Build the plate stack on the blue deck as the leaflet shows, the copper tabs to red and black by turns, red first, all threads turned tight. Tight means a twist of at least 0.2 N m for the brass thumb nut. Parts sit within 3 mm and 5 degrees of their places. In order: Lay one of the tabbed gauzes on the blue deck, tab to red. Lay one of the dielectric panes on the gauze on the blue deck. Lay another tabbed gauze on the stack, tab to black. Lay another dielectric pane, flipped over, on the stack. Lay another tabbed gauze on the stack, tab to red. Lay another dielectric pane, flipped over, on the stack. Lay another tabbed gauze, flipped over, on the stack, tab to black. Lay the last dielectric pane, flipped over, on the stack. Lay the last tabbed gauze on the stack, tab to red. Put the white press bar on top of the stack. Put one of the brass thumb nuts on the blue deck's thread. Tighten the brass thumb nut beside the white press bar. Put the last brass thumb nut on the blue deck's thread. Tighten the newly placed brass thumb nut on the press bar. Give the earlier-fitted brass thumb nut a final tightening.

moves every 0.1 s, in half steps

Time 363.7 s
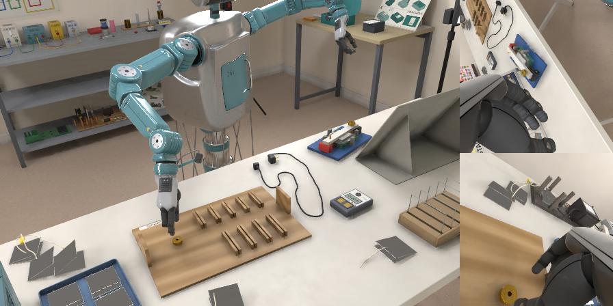C530 R453676462500600500493500400025t515519624i515575625m506543574e416603544 L628627682568573493548464580022t515472624i524435625m507434625e572593762

hold
hold
R500506500
R500514500
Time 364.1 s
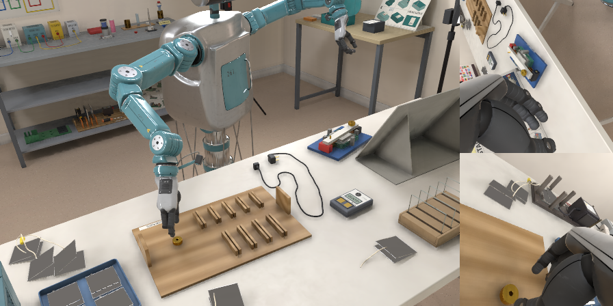C530 R453676462500600500493500400025t515519624i515575625m506543574e417604543 L628627682568573493548464580022t515472624i524435625m507434625e572593762

R502524502
R500532502
R500534502
R502532500
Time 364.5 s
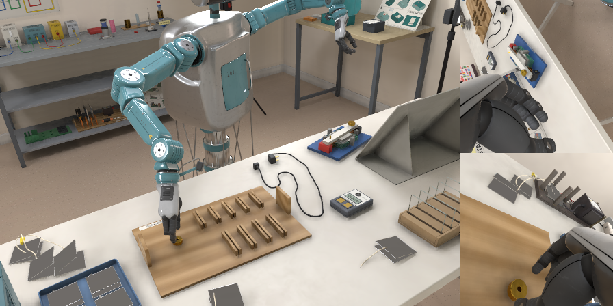C530 R454683462500600500493500400025t515519624i515575625m506543574e418606543 L628627682568573493548464580022t515472624i524435625m507434625e572593762

R500528500
R500524500
R500518500
R500512500
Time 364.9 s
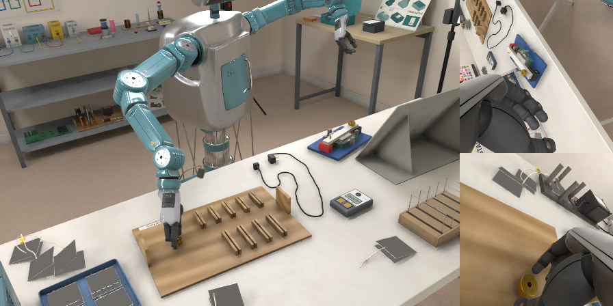C530 R454688462501600500493500400025t515519624i515575625m506543574e420608542 L628627682568573493548464580022t515472624i524435625m507434625e572593762

hold
hold
Rt500502500i500498500
Rt500505500i500496500
hold
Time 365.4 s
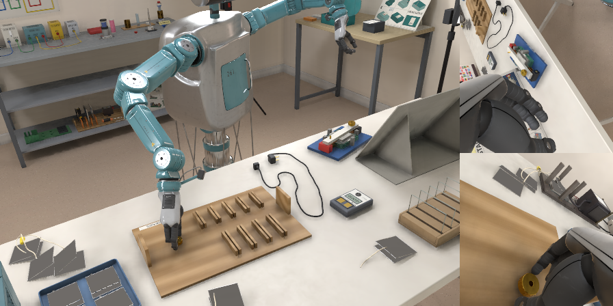C530 R454689462500600500493500400021t515522624i515572625m506543574e420608542 L628627682568573493548464580022t515472624i524435625m507434625e572593762

Rt500504500i500496500
Rt500503500i500496500
Rt500503500
Rt500503500i500496500
Rt500503500i500496500
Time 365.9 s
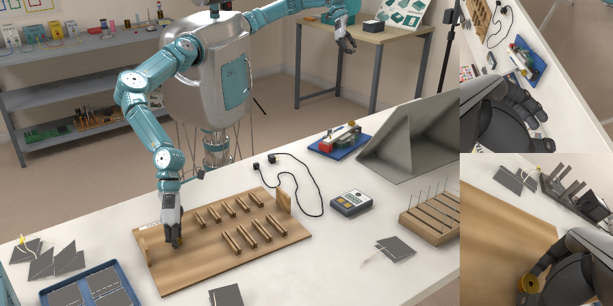C530 R454689462500600500493500400014t516526624i516568625m506543574e420608542 L628627682568573493548464580022t515472624i524435625m507434625e572593762

Rt500503500
Rt500499500i500499500
Rt500504499i500496499m500500499
Rt500511497i501490497m500500497
Rt501515496i502486496
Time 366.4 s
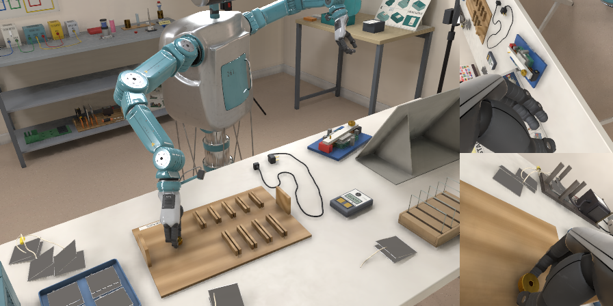C530 R454689462500600500493500400011t515528624i515565625m506543573e420608542 L628627682568573493548464580022t515472624i524435625m507434625e572593762

Rm500500497
Rt502514496i502486496m500500497
Rm500500497
Rm500500497
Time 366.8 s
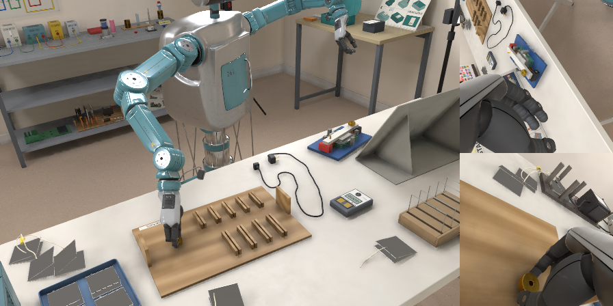C530 R454689462500600500493500400010t516529624i516565625m506544569e420608542 L628627682568573493548464580022t515472624i524435625m507434625e572593762

Rt501514496m500500497
R500498500
R500494500m500500497
R500484500
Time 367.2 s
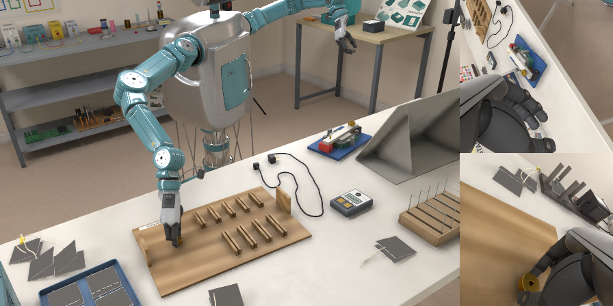C530 R454688462500600500493500400010t515529624i516565625m506544566e420608542 L628627682568573493548464580022t515472624i524435625m507434625e572593762

R500476502500498502500m500500497
R503468504
R509462507500496500500
R521458519500492500500m500501499
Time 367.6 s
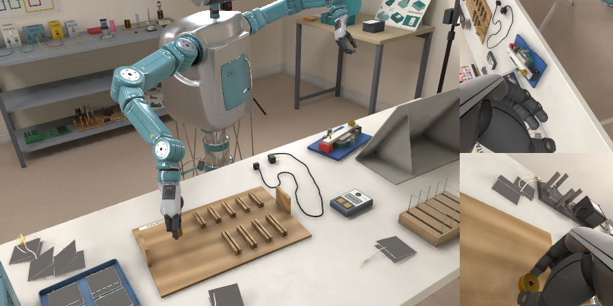C530 R455681463500600500495500400010t515529624i516565625m506544563e418605543 L628627682568573493548464580022t515472624i524435625m507434625e572593762

R536460535500486500500
R554466550500480500500
R566472563500476500500
R573478570502474500500
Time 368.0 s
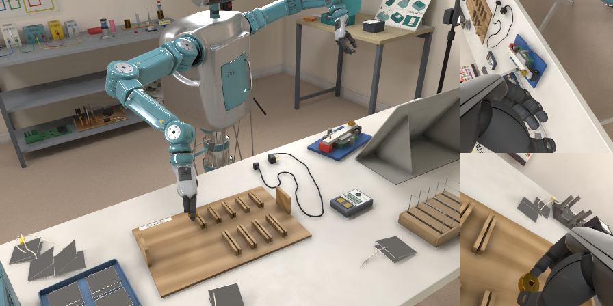C530 R467674474500600499510499401011t515529624i516565625m506545563e414601545 L628627682568573493548464580022t515472624i524435625m507434625e572593762

R578482571502472500500
R576484571500472500500
R576486571500474500500
R578488571502474500500
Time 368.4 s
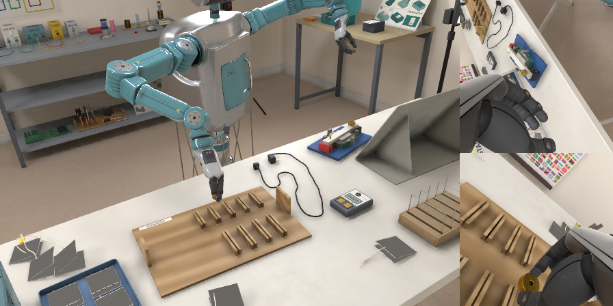C530 R484671490499600499530499405011t515529624i516565625m506545563e414600545 L627627682568573493548463580022t515472624i524435625m507434625e572593762

R578490571502472500500
R578492573502472500500
R578490573502472500500
R578492573500472500500
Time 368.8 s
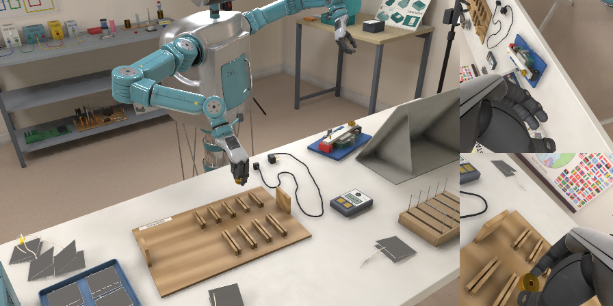C530 R499669503499600500547500412011t515529624i516565625m506545563e418604542 L628627682568573493548463580022t515472624i524435625m507434625e572593762

R578492571500472498500
R576494573502472500500
R576494573502472500500e548520483
R578494571500474500500e556522483
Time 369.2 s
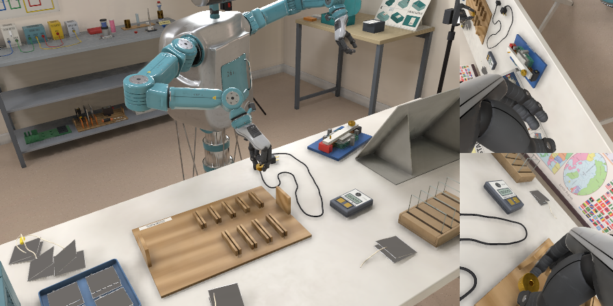C530 R518667520500600500566500425011t515529624i516565625m506545563e427609539 L627627682568573493548463580022t515472624i524435625m507434625e572593762

R580492571500474498500
R576498573502472500500
R576496573500472500500
R578496573500472500500
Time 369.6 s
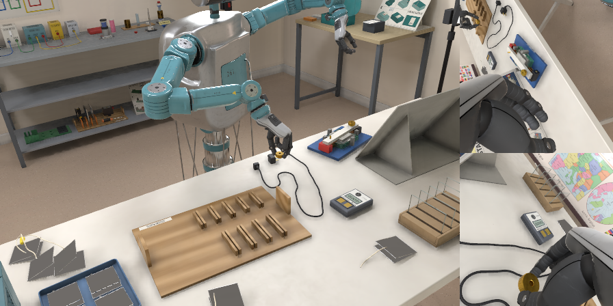C530 R535666536500600500580500440011t515529624i516565625m506545563e441615536 L627627682568573493548463580022t515472624i524435625m507434625e572593762

R578498571500472500500
R578500571502474500500e579518502
R578500573502474498500
R578498573500472498500t503514496
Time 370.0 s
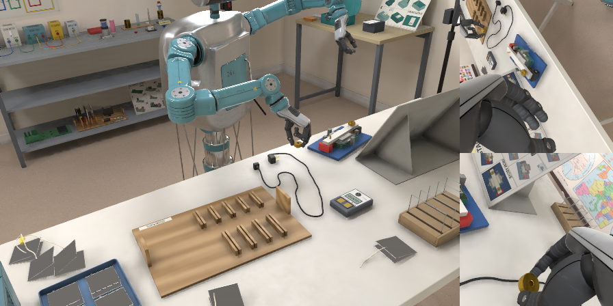C530 R550666549500600500589500455011t515529624i516565625m506545563e458620536 L628627682568573493548463580022t515472624i524435625m507434625e572593762

R576500573500472500500
R576502573500472500500
R578504571500472498500
R578508571500472498500e578506531
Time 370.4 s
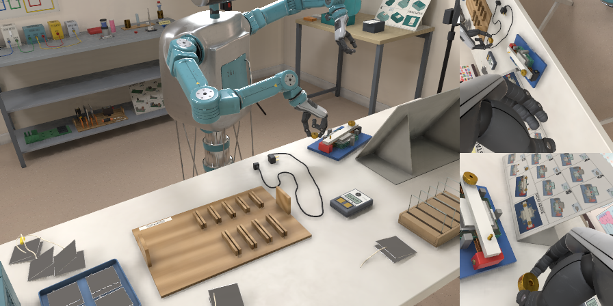C530 R567667564500600500597500474011t517529624i516565625m506545563e476624541 L628627682568573493548463580022t515472624i524435625m507434625e572593762

R574510572500474498500e576502535
R567510565500476498500
R557512556502480500500
R540512538502486500500t500514496
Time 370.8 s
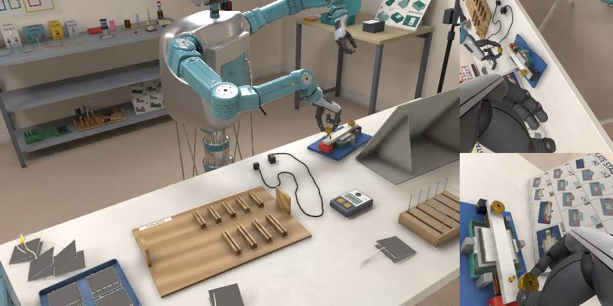C530 R583669579499600500600501493011t517529624i516565625m506545563e491625549 L628627683568573493548463580022t515472624i524435625m507434625e572593762

R526508522500490498500
R512504510
hold
hold
hold
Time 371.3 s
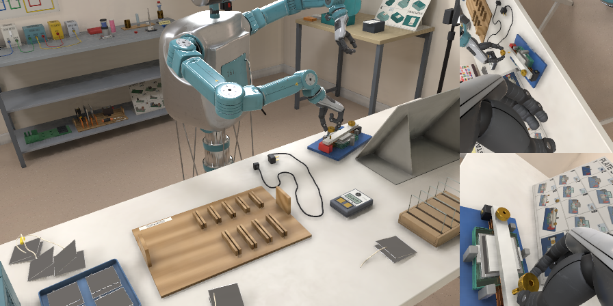C530 R585670581500600500600500496011t516529624i516565625m506545563e494625551 L628627682568573493548464580022t515472624i524435625m507434625e572593762

R500502498
R500506498
R500510500
R500512500
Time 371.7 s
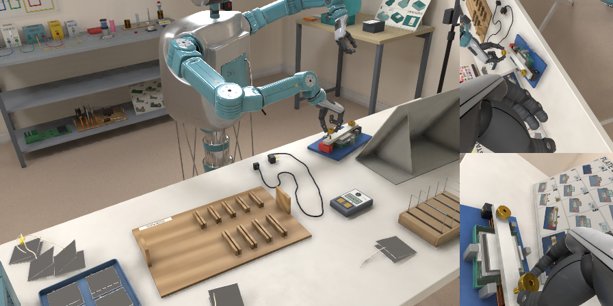C530 R585672581500600500600500496011t516529624i516565625m506545563e494626551 L628627682568573493548464580022t515472624i524435625m507434625e572593762

R500510500
R500506500
hold
R500502500
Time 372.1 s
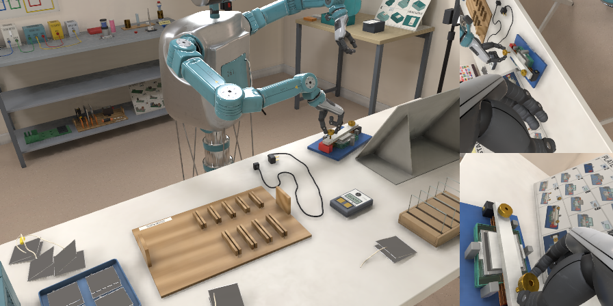C530 R585673581500600500600500496011t516529624i516565625m506545563e494627551 L628627682568573493548464580022t515472624i524435625m507434625e572593762

hold
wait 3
R500502500
R500506500
R500508500
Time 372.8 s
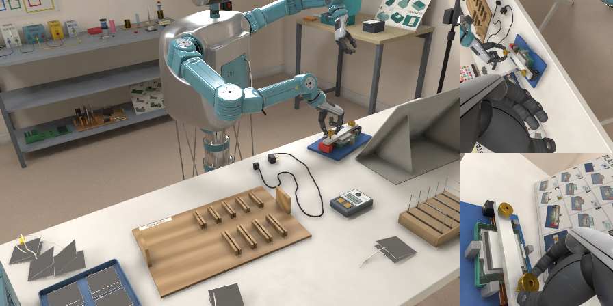C530 R585674581500600500600500496011t516529624i516565625m506545563e494627551 L628627682568573493548464580022t515472624i524435625m507434625e572593762

R500508500500502502500
R500508500
R500508500500500500500
R500506500
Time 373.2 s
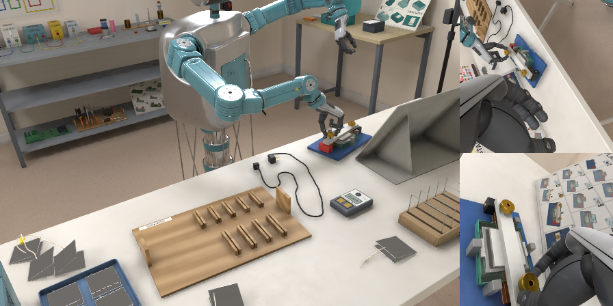C530 R585675581500600500600500495011t516529624i516565625m506545563e494628552 L628627682568573493548464580022t515472624i524435625m507434625e572593762

R500506500
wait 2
R500502498t501508498i501493498m500500501
Rt500499500i500501500m500500502
Rt499495500i500505500m500500503
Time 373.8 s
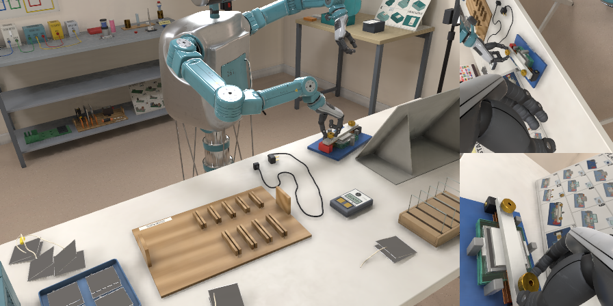C530 R585676581500600500600500496011t516529624i516565625m506545563e494628552 L627627683568573493548464580022t515472624i524435625m507434625e572593762

Rt496496500i504504500
Rt490499500i510500500m500500502
Rt486505500i514495500m500500502
Rt486507500i512493500
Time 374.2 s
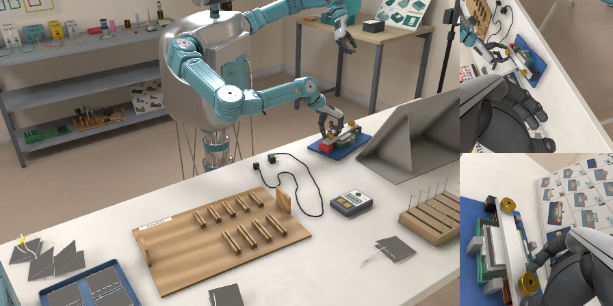C530 R585677581500600500600500496016t509525624i523568625m506544566e494628552 L628627682568573493548464580022t515472624i524435625m507434625e572593762

Rt493508500i506493500m500500502
Rt501509500i499492499
Rt507510499i495490498
Rt509507500i494491498
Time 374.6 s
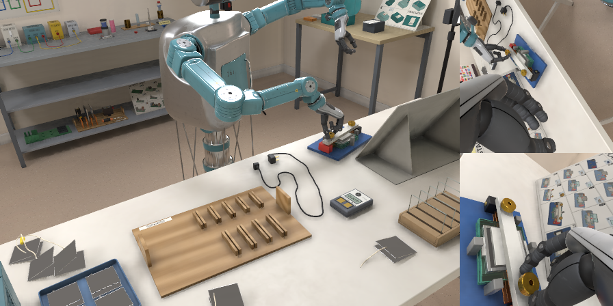C530 R585676581500600500600500496002t501535624i531560625m506544568e494628552 L628627682568573493548464580022t515472624i524435625m507434625e572593762

R500500500i495493498
Rt508504499i494493497m500500501
Rt509504498i494493497
Rt510504498i493493497
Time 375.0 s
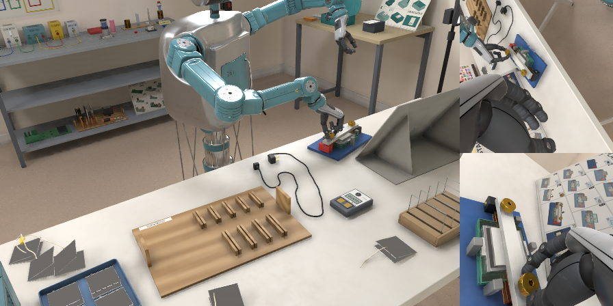C530 R585676581500600500600500496005t504533624i527562625m506544569e494628552 L628627682568573493548464580022t515472624i524435625m507434625e572593762

Rt511505498i493493497
Rt511507498i493493497
Rt510508497i494492497
Rt509509497i496491497
